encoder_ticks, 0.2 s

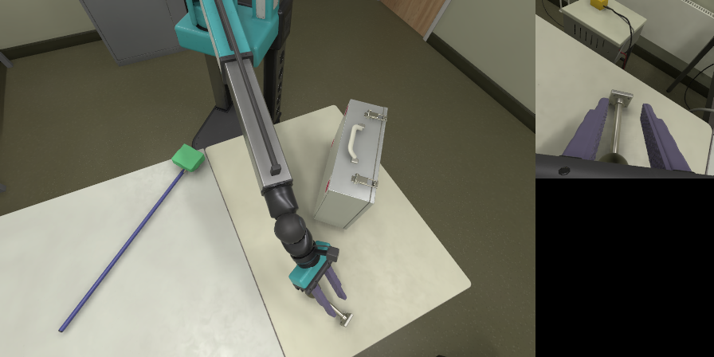R joints -39 81 360 -149 37 -52, 826 723 86, 36 68 -64, 93 -35 15, 44. Torso joints 609. Camera 911 543 825, -44 -15 -88, -36 93 2
1610,2967,360,348,2469,1453,44,609

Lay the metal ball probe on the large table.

1609,2966,360,350,2467,1452,44,601
